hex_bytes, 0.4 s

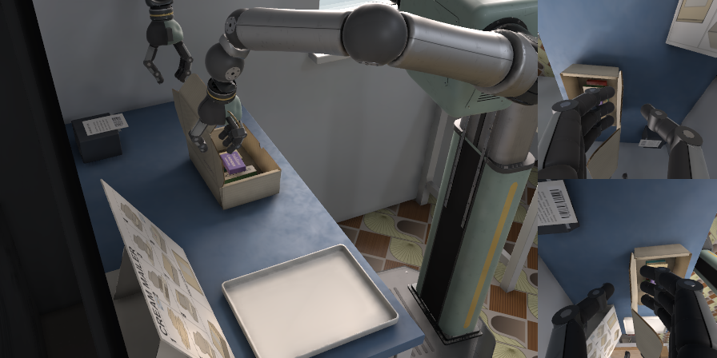R -248 778 1405, 8 97 -23, 91 2 41, 35, tips 0 -27 145, 23 26 146, 0 25 146, -23 26 146. L -108 779 1102, -13 97 20, -89 -3 -45, 36, tips 0 28 145, 23 -26 147, 0 -26 147, -23 -25 147. Base. Camera 1820, 1 62 78, 100 -1 0

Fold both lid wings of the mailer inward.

7FE81A8F1800800800B8F80080080080080080080080080080080080080B7D08EA7F88057E5B77800800800800800800800800800800800800800800800
